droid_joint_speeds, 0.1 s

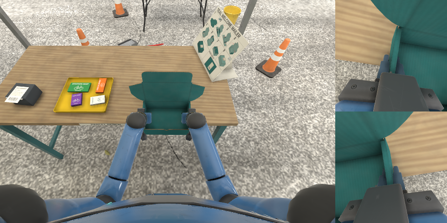R joints -17 0 104 -11 -69 18, 550 -116 859, 60 0 -80, -1 -100 0, 14. L joints -15 -1 105 -10 -68 15, 551 124 861, 60 0 -80, -1 -100 -1, 14. Torso joints 696. Base. Head 0 57. Camera 98 0 1609, 54 0 -84, 0 -100 0

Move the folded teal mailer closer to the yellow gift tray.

[-0.01, -0.22, 0.26, 0.03, -0.03, -0.04, 0.89, -0.13, -0.20, 0.25, -0.11, -0.08, 0.16, 0.89, 0.000, 0.000, 0.000, 0.00, 0.00, 0.00]
